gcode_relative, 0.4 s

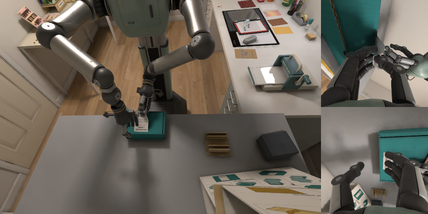R 628 -50 951, 18 12 -98, -98 1 -18, 50, tips 0 -35 145, 23 33 147, 0 33 146, -23 33 146. L 511 -12 931, 89 -19 -42, 43 1 90, 0, tips 0 7 143, 23 -2 145, 0 -7 147, -23 -2 145. Base. Camera 981 195 1666, -56 -12 -82, -5 99 -11

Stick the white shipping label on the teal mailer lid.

T1 G91 G1 X0.1 Y2.4 Z-0.4 A-0.7 B-0.1 C0.1 S49.9
T2 G91 G1 X0.8 Y-0.8 Z-1.9 A-0.4 B0.9 C0.1 S0.0
